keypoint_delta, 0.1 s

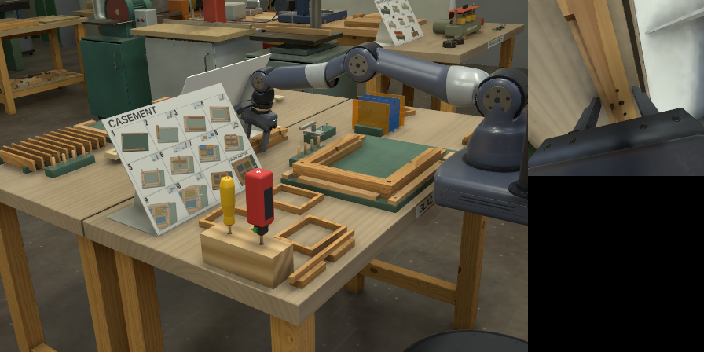R -55 617 1805, -19 97 15, -77 -24 59, 60. Base. Camera 642, -2 38 93, 100 4 0

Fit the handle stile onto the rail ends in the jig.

R501500500472491520527508479 B500500500
